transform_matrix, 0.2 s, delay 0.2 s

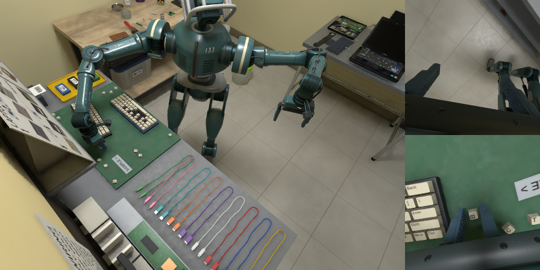R 529 -347 834, -14 10 -99, 59 81 0, 26. L 322 472 1069, 0 0 -100, 0 -100 0, 110. Base. Camera 1074 210 1825, -60 -8 -80, -24 97 8
right matrix: -0.797 0.588 -0.137 0.529 0.580 0.809 0.100 -0.347 0.170 0.000 -0.985 0.834; gripper: 0.026
left matrix: 1.000 0.000 0.000 0.322 0.000 -1.000 0.000 0.472 0.000 0.000 -1.000 1.069; gripper: 0.110
base: 0.000 0.000 0.000

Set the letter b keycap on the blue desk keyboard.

right matrix: -0.797 0.588 -0.137 0.529 0.580 0.809 0.099 -0.347 0.169 0.000 -0.986 0.829
